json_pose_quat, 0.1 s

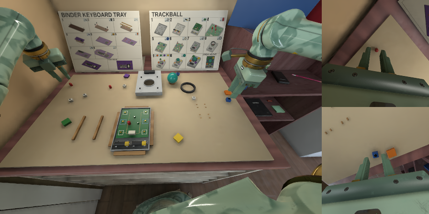R 439 -391 61, 1 0 -100, 89 -45 1, 31. L 738 301 60, 20 5 -98, 28 -96 1, 24. Base. Head -16 51. Camera 210 -21 364, 60 -17 -78, -27 -96 0
{"right": {"position": [0.439, -0.391, 0.061], "rotation": [0.004, 0.853, 0.522, 0.005], "gripper": 0.031}, "left": {"position": [0.738, 0.301, 0.060], "rotation": [0.011, -0.985, -0.139, -0.101], "gripper": 0.024}, "base": [0.000, 0.000, 0.000], "head": [-0.277, 0.893]}

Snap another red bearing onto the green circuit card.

{"left": {"position": [0.739, 0.300, 0.059]}, "base": [0.000, 0.000, -0.001]}
